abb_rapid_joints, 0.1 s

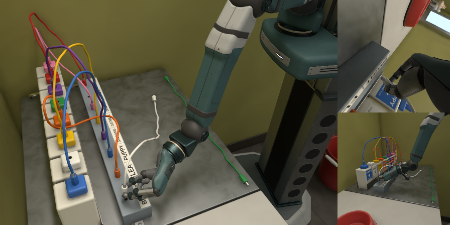R joints -36 72 87 -52 -82, 659 392 91, 95 -5 -31, 3 100 -7, 2, tips 16 35 124, 15 60 126, 7 45 63. Torso joints 742. Base. Camera 636 862 726, -13 -76 -64, -99 16 1
MoveAbsJ [-35.7,71.7,86.9,-51.6,-82.1], vmax, fine, tool0;
g_MoveTo 2.5;
Set_thumb [16.3,35.1,124.4];
Set_index [15.4,60.4,126.0];
Set_middle [6.8,44.8,62.6];
Set_torso [742.2];
Set_base [0.0,0.0,0.0];

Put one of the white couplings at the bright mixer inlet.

MoveAbsJ [-35.7,70.9,87.2,-48.6,-83.2], vmax, fine, tool0;
g_MoveTo 0.2;
Set_thumb [17.9,47.9,120.2];
Set_index [17.4,47.1,121.8];
